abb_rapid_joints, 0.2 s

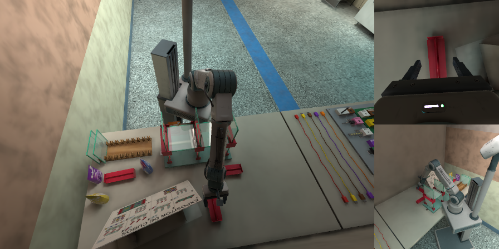R joints 56 44 -8 101 29 13 -29, 353 -540 929, 21 -34 -91, -85 -52 0, 82. Torso joints 594. Base. Camera 278 -688 1825, -21 48 -85, 92 39 -1
MoveAbsJ [56.3,43.6,-7.8,100.8,29.1,13.4,-29.4], vmax, fine, tool0;
g_MoveTo 81.8;
Set_torso [594.3];
Set_base [0.0,0.0,0.0];

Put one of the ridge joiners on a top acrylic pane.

MoveAbsJ [56.0,44.0,-7.8,101.1,29.2,12.2,-29.3], vmax, fine, tool0;
Set_base [-0.1,0.0,0.0];
